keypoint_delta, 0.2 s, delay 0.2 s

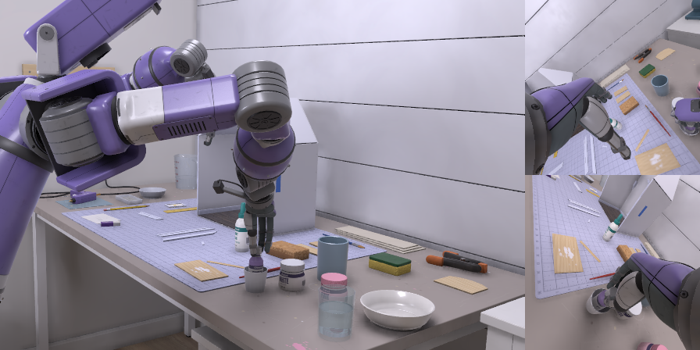R -6 383 1337, 0 100 0, 14 0 99, 15, tips 16 31 124, 21 61 125, 4 63 125, -12 56 122. L -81 147 1473, 0 100 0, -80 0 -60, 96, tips 15 12 123, 21 -106 124, 4 -106 125, -13 -107 122. Camera 482, 0 16 99, 100 -3 0

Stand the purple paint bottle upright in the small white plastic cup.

R500500500499500495501500505t500498500i500503500m500502500r500503500 L500500500
